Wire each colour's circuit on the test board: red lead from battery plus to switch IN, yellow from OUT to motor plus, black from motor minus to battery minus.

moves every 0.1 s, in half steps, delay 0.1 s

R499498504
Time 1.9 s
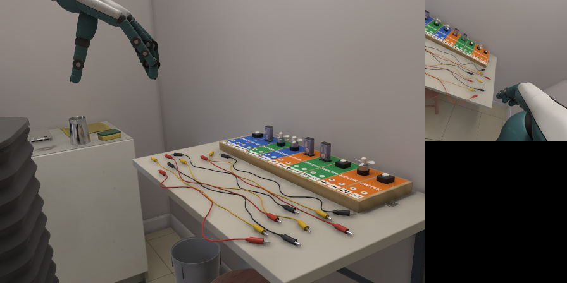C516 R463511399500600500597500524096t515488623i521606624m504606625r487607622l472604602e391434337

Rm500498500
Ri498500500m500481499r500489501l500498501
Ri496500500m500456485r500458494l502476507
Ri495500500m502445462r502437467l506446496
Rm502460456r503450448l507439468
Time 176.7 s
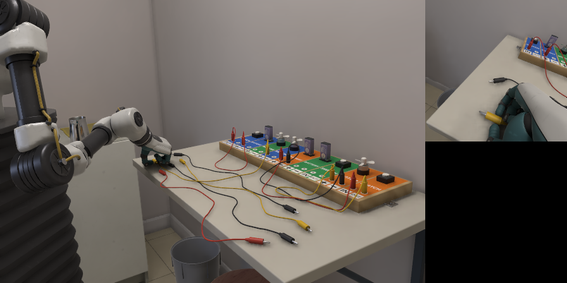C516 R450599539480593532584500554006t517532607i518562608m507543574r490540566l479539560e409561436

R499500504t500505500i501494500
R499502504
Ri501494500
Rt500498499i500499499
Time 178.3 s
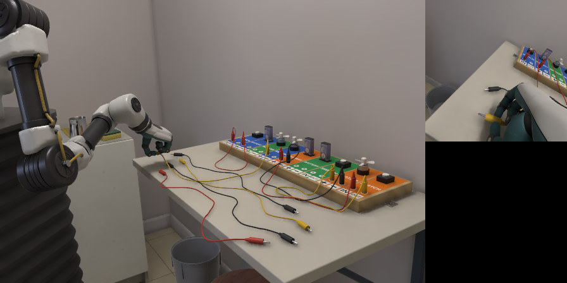C516 R455587540495599515582495557000t518535606i519556608m507544564r490541557l479541552e409566448

R576428529460490462500m500501498r500501499l500501499
R594446532462492462500t501505498
R603464534462492462500r500502499
R609474537462492462500t501506498i501494497
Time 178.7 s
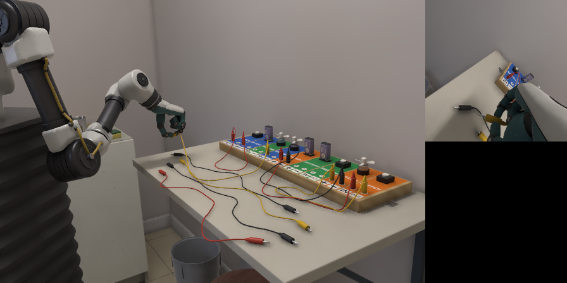C516 R473576545519598491576491564001t518535606i519556608m507545563r490542556l478542551e417567468

R609480539460490462500
R608482541462490462500
R606484541463490460500
R607484539465490461500
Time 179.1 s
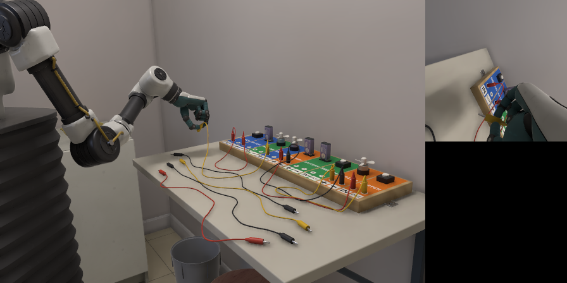C516 R495573552542585469570491571001t518535606i519556608m507545562r490543556l478542551e424563484

R605486538463490460500
R599494537465490461500
R583508536463490460500
R563524530464490463500
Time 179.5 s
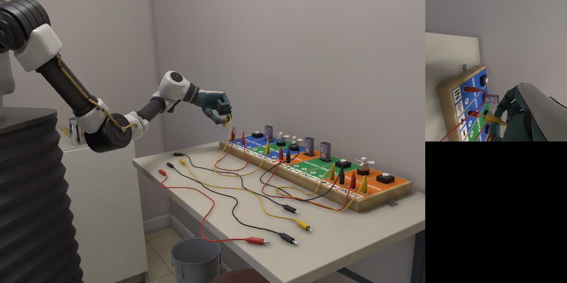C516 R515571558563562453564493577001t518535606i519556608m507545562r490543556l478542551e429557496

R540538526468490467500
R521548518477490473500
R506550511483492481500
R499540506490494488500
